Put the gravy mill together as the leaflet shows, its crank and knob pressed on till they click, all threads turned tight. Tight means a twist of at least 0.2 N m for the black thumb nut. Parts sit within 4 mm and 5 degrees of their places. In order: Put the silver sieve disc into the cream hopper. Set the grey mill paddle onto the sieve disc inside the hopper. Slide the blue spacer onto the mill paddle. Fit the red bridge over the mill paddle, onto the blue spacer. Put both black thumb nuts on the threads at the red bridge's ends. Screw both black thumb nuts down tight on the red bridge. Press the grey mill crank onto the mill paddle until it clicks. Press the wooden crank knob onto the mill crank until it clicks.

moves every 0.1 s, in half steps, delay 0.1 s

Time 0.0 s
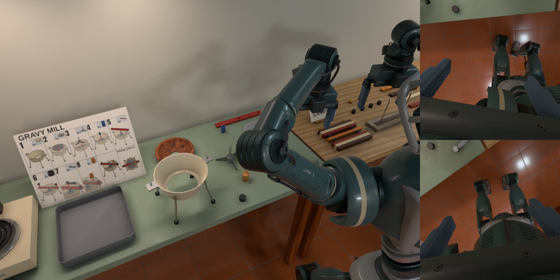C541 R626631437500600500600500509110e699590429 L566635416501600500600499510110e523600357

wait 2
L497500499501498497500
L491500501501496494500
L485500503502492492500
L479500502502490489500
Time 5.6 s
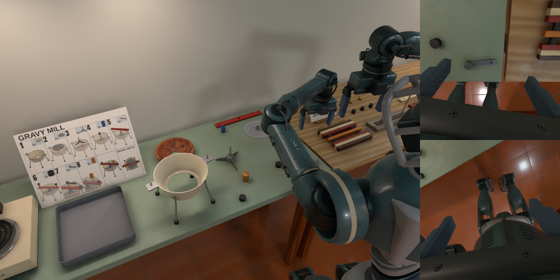C541 R603631426500600500598500521110e674590426 L595689482500600500598500521110e539639426

B484535538
B484535537
L500500500 B484533535
B486530531
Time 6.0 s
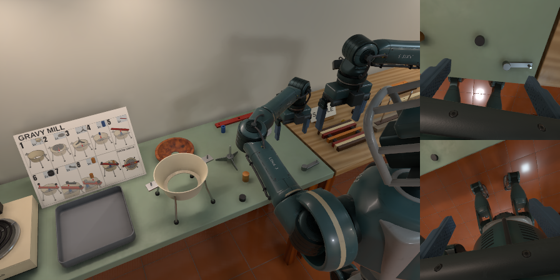C541 R582631413500600500595500531110e653590421 L568689468500600500595500532110e519639407

B488525527
B491520522
B493515517
B496510510
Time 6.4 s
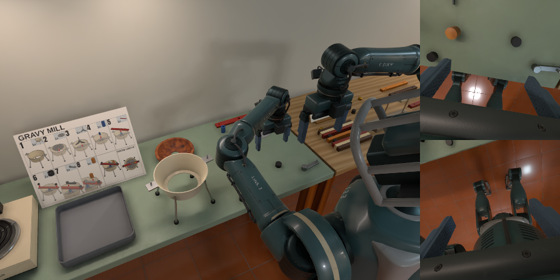C541 R569631402500600500592500539110e640590417 L551689457500600500592499539110e508639393

B499504504
B507503500
B520506499
B533512500
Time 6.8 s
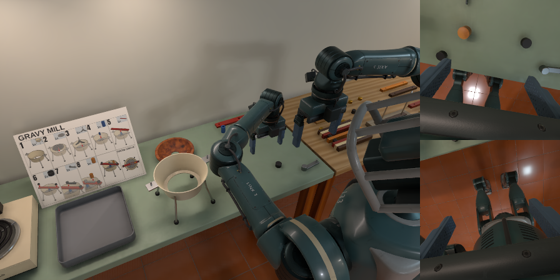C541 R567630402500600500592500540110e637590419 L547689456500600500592500540110e504639394

B544516500
B552519500
B558521500
B559522500
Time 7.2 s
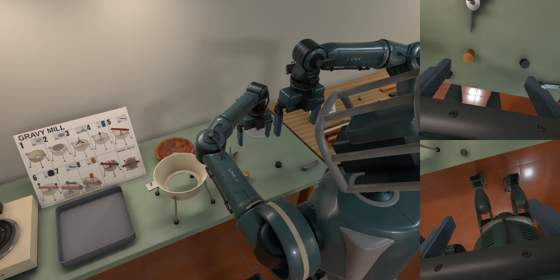C541 R552631417500600500592500540110e621590435 L533689471500600500592500540110e489639411

B558521500
B553519500
B546517500
B536513499
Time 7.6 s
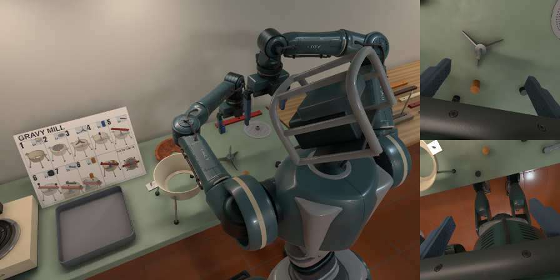C541 R534631436500600500592500540110e604590453 L515689490500600500592500540110e472639428

B524509500
B511504500
hold
hold
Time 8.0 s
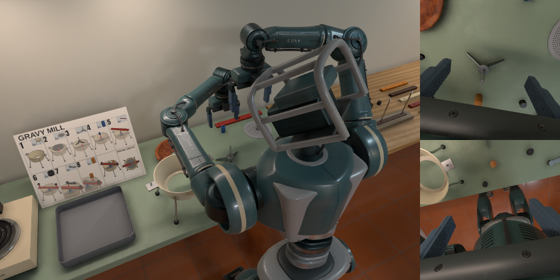C541 R528631443500600499592500540110e599590458 L508689497500600500592500540110e467639434

hold
hold
hold
hold
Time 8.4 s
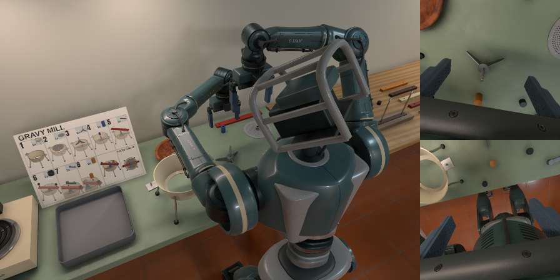C541 R528631442500600500592500540110e600590458 L509689496500600500592500540110e468639433

R508506504500500500460 L503508491500500500460
R515514511500500500460 L508518480500500500460
R530526523500502500460 L513530467500500500460
R543536531500502500460 L520538455500500500460
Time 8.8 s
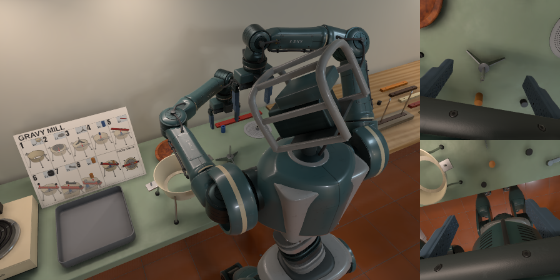C541 R530633444500600500592500539091e603592460 L510692494500600500592500540095e465640432

R557548544500502500460e564524529 L520544448498500501460
R568558553500504500466e574530530 L521542449500500500460
R571562558500504500500e579540531 L517534457500500500468
R571566561500506500500e575546529 L515526468
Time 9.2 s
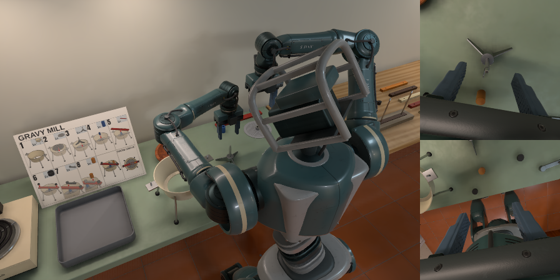C541 R543644454500600500593501537055e618598467 L515700483500600501592500540059e460643430

R566568564500506500500e570548525 L508518480
R561568568500506500500e565550521 L505510489
R553570570502508499500e556550518
R548572574502510499500e547552516
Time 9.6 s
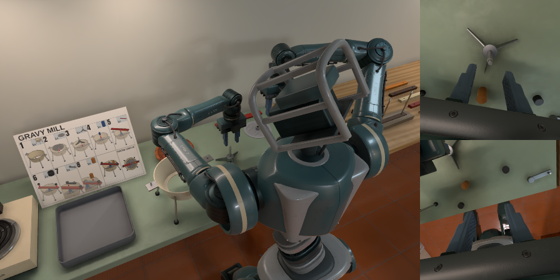C541 R557658467499600499594501533044e633609472 L516704479500600500592500540040e459644429

R539572578500510500500e537550516 L500500500
R531574581500510500500e526544514
R521574585502510499500
R513574586502510499500
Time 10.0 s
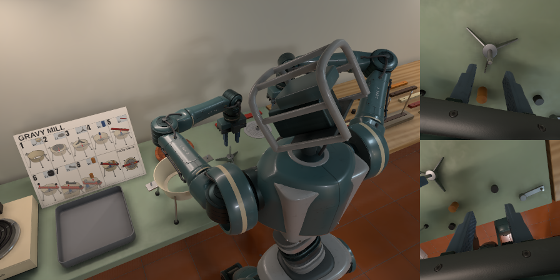C541 R564672482499600499596501527044e638617474 L516704479500600500592500540040e459644429

R502572588500508500500
R493570589500508500500
R483568589503508501500e460526527
R476568589503508501500e451528528
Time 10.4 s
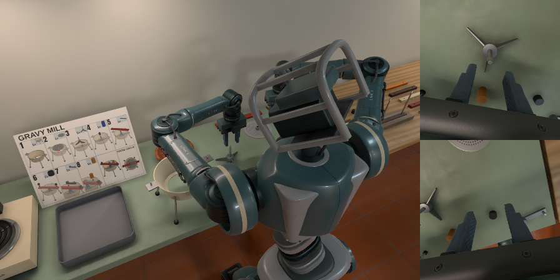C541 R565690502500600499598500520044e634627481 L516704479500600500592500540040e459644429

R470566588e443534529
R468566587501504502500e434534528
R466560581501504502500
R466552574501504502500
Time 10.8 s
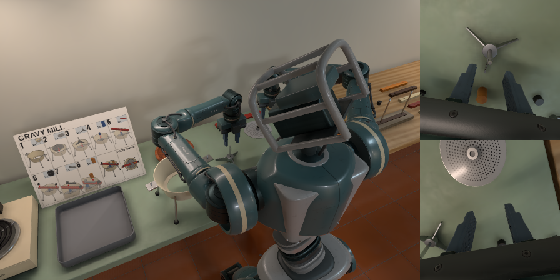C541 R559704521500600500599500516044e621634486 L516704479500600500592500540040e459644429

R470542559
R476530543
R484518526
R489510515
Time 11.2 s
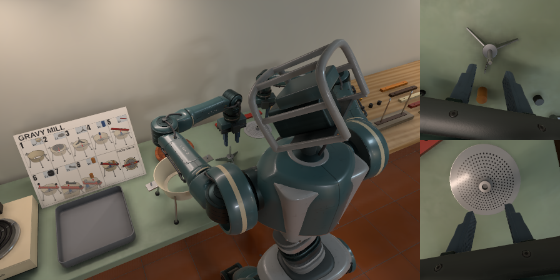C541 R554713532500600500599500515044e611640488 L516704479500600500592500540040e459644429

hold
hold
R500500500500502500500
hold
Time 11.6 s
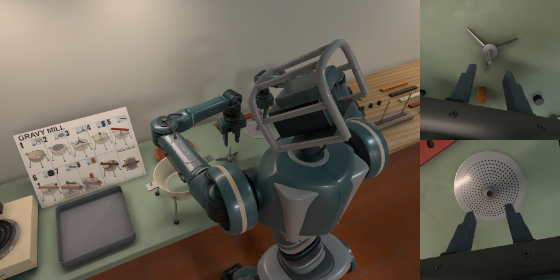C541 R553714534500600500599500515044e610641489 L516704479500600500592500540040e459644429

hold
R501512504 L497514502500502500500
R500528510 L493530507
R499548513 L491550508500504500500
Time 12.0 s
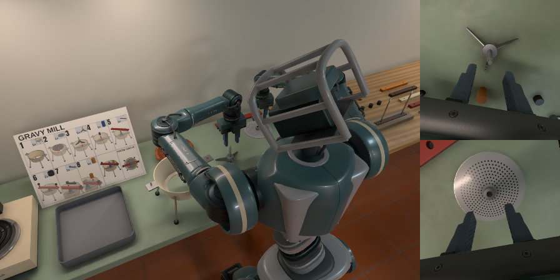C541 R554715534500600500599500514044e609643489 L516705480500600500592500539040e459646429

R499562513500498500500 L496562508
R500560507 L498560504
R501548504 L499548503
R499532503 L500532500
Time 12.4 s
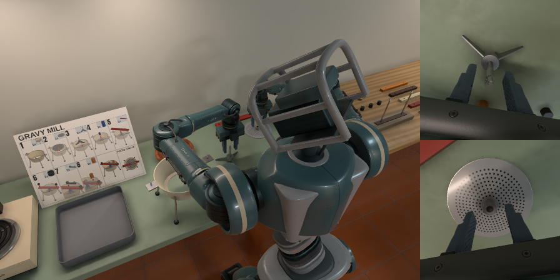C541 R553727536500600500599500515044e606650489 L515717481500600500593500538040e460652430

R500520500 L500520500
hold
hold
L500500500
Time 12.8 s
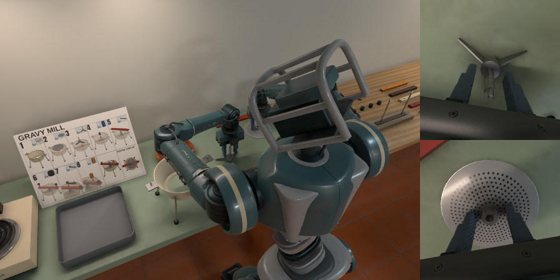C541 R554731536500600500599500515044e606651489 L515721481500600500593500538040e460654430

hold
R500500500501500502471 L500500500498500501466
hold
R500500500500500500500 L500500500500500500500
hold
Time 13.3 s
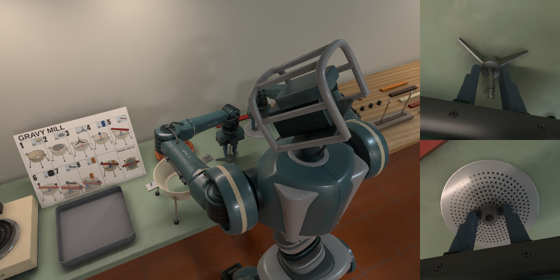C541 R554731536499600500599500515030e606651489 L515721481500600500593501538021e460654430

hold
hold
R500498500 L500498500
R500486500 L500486500
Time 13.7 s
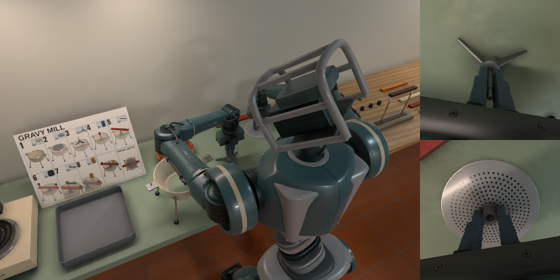C541 R554731537500600500599500515022e606651489 L515721481500600500593500538010e460654430

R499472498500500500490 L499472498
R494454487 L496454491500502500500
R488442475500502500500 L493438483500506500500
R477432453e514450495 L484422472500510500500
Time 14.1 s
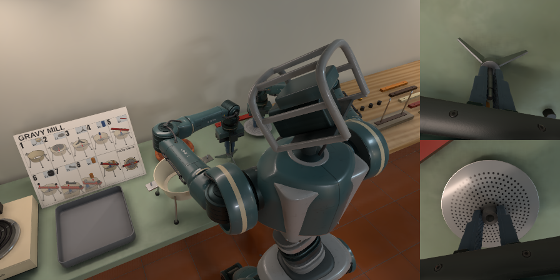C541 R552723534500600500599500514021e608646489 L514712479500600500593500536010e458649429

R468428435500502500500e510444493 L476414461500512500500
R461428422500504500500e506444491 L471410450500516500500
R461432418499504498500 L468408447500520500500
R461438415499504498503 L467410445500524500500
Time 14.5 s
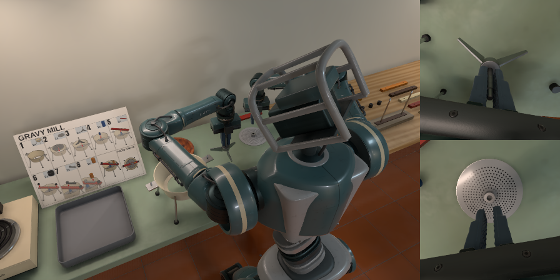C541 R545708519500600501599500512012e610634487 L508694470500600501597500525010e450640421

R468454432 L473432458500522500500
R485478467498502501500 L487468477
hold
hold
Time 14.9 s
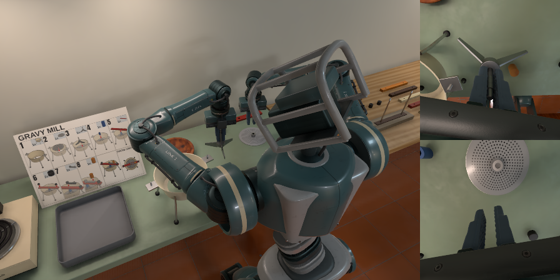C541 R541701510500600500600500510015e610630486 L505685464500600501599500515010e446636416

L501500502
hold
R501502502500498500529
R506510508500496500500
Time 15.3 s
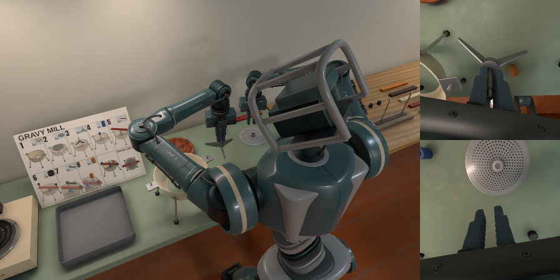C541 R541702510500600500599500510016e610630486 L505685464500600501599500516010e446636416

R511518517500490500500
R516528523500482500500
R518532529500472500500
R519534528500468500500
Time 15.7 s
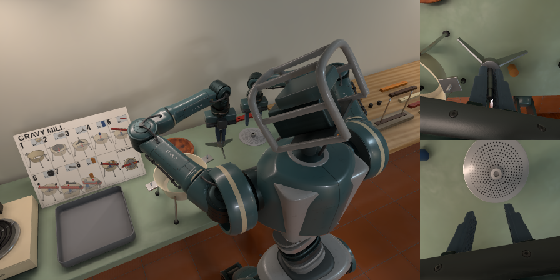C541 R544707515500600500597500523044e611634487 L505685464500600501599500516010e446636416

R518530526502470499500 L499498498
R515526521502480499500
R510520518500488500500
R505512511
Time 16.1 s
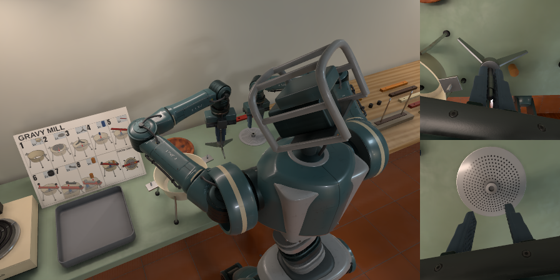C541 R546712519500600500593500538044e612638488 L505685464500600501599500516010e446636416

R505506507500498500500
hold
hold
hold
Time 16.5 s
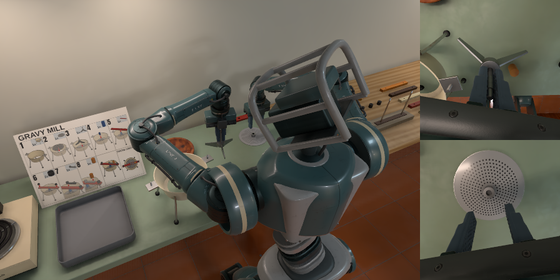C541 R547713520500600500592500540044e612639488 L505685464500600501599500516010e446636416

R496512505
R495528511501500502500
R496550515
R497564514
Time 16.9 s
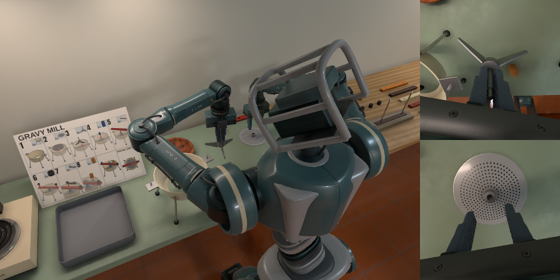C541 R547719522500600500592500540044e610642489 L505685464500600501599500516010e446636416

R497562509
R498550504
R500534500
R500520500
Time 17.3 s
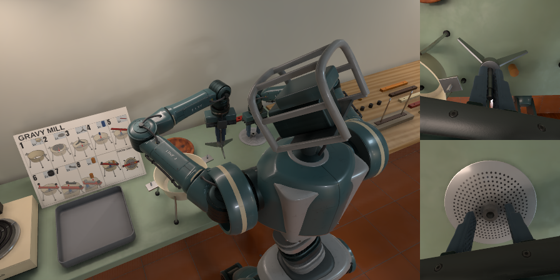C541 R546730523500600500592500540044e608649489 L505685464500600501599500516010e446636416

hold
R500502500
hold
hold
R500500500500500500471
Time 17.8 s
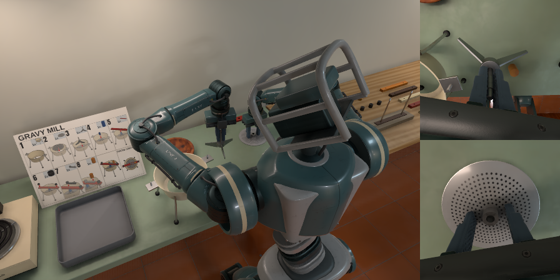C541 R546731523500600500592500540044e607649489 L505685464500600501599500516010e446636416

hold
hold
hold
hold
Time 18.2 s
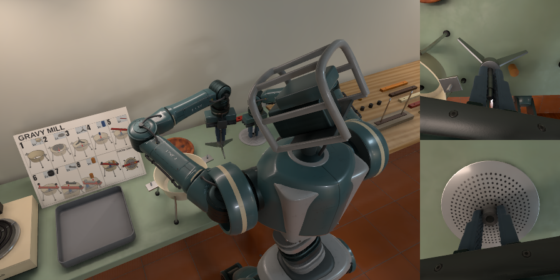C541 R546731523500600500592500540021e607649489 L505685464500600501599500516010e446636416

hold
R500498500500500500492 L500498500
R500486500e497484499 L498486497500502500500
R501470497e502474499 L495472489500504500500
R494448487e506470498 L484456472500506500500
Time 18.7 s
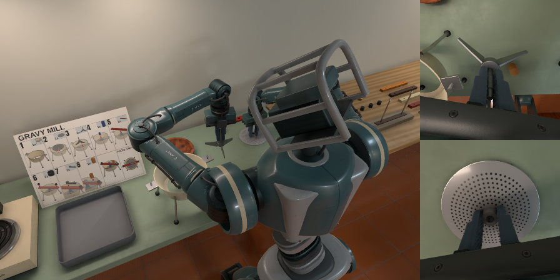C541 R546728523500600500592500540021e607646489 L504682463500600500599500514010e446635415

R489436473500504500500 L474446455500510500500
R478426454500508500500 L462442437500518500500
R470420438500510500500 L453442423500526500500
R464420426500512500500 L449448414500534500500
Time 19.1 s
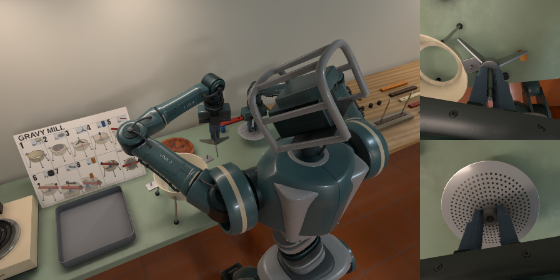C541 R542714515499600501594500535021e609638488 L497671451500600501600500502010e439632404

R461424422500516500500 L446452411498538501500e459488412
R462426419499518498500 L445458409498536501500e464482401
R464428418497520499500 L445464409498532501500e467494399
R461430418498522501500 L447476412498526501500
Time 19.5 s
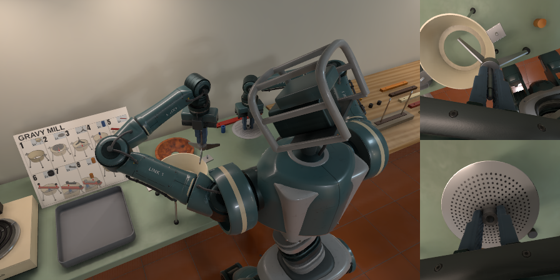C541 R534698498500600500597500523021e606627485 L485661432500600501597500476010e431630384

R461432418500522500500 L451486422498520501500
R461428418500518500500e466448475 L461494439497512499500
R463428421499516498500e466448472 L471498454499508498500
R465430427498512501500e466454472 L482500471500504500500
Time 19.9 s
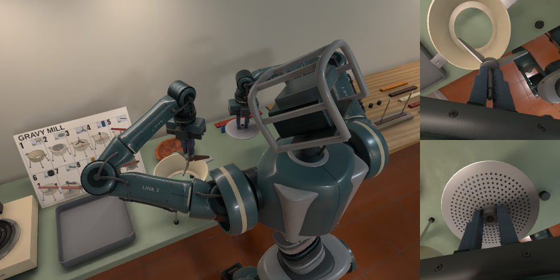C541 R526683480500600501600500509021e599617480 L477660418501600500594499466010e428635369

R469436437498510501500 L490500482
R476450451500506500500
R482462464500504500500
R490476478
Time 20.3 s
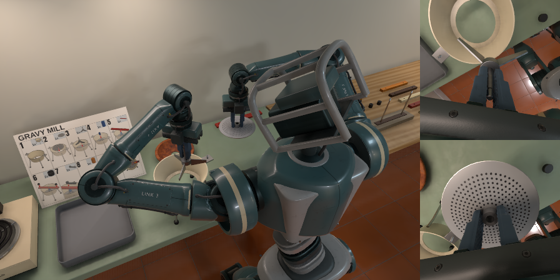C541 R520672469500600501600500503021e594611476 L476660416500600500594500466010e428636366

R494486487
R498494494
hold
hold
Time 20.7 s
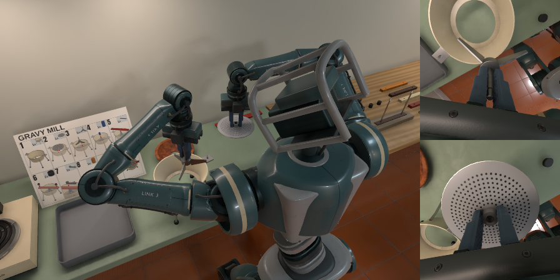C541 R519670468500600500600500503021e593610475 L476660416500600500594500466010e428636366

hold
B500501504
B502506516
B503513532
B505519548
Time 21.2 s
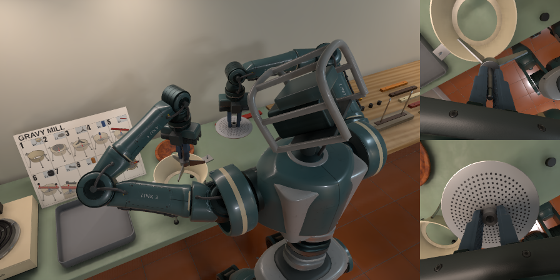C541 R513670466499600500600501508021e587610476 L472660412500600500595500470010e426636360

B505524560
B506527567
B506527569
B506526566
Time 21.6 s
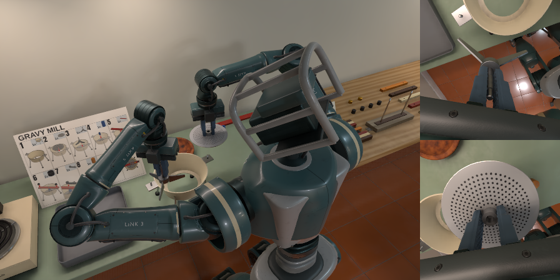C541 R486670452500600500596500526021e557610476 L456660392500600500599500489010e421636332

B505523559
B504518547
B502511531
B501505514
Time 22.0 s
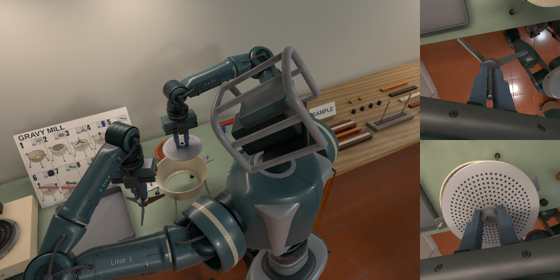C541 R468670439500600500592500540021e535610473 L446660375501600501600499503010e421636311

hold
L501498502
hold
hold
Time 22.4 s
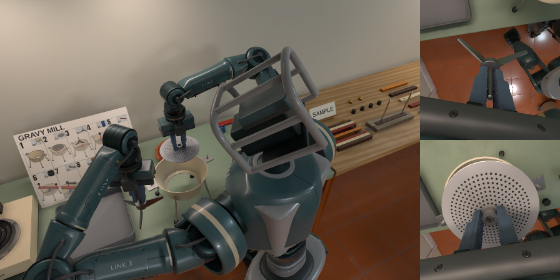C541 R468670439500600500592500540021e534610473 L447660374500600500600500503010e421636310

R500512493
R499528488
R498548479
R498560475500502500500
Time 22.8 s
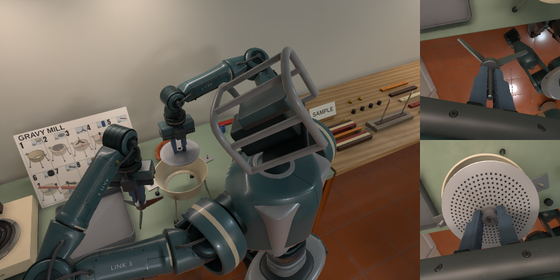C541 R468676436500600500592500540021e532612473 L447660374500600500600500503010e421636310

R499558474
R500544478
R500528486
R500516493
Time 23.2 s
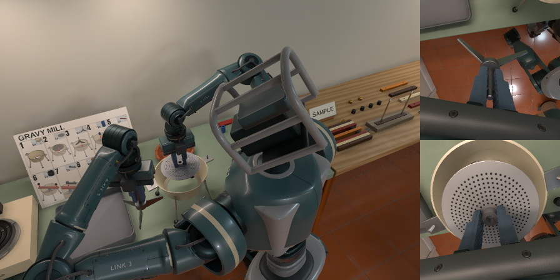C541 R468686432500600500592500539021e528615472 L446660374500600500600500503010e421636310

R499506498
R500502500
hold
hold
R500514500
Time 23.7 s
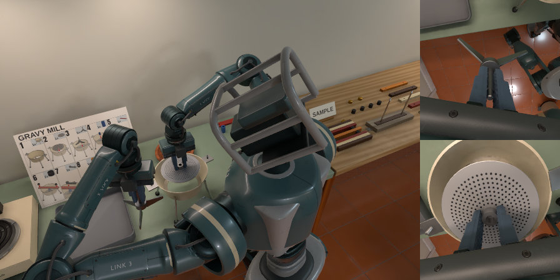C541 R467687431500600500592500540021e528615472 L446660374500600500600500503010e421636310

R498530501e492508498
R498550504e487516499
R498562504e484522501
R499564503
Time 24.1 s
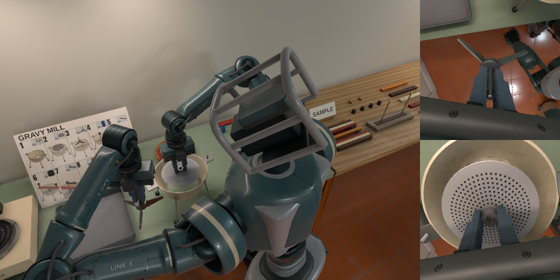C541 R467695432500600500592500540021e525619473 L446660374500600500600500503010e421636310

R500554500
R500538500
R500526500
R500518500
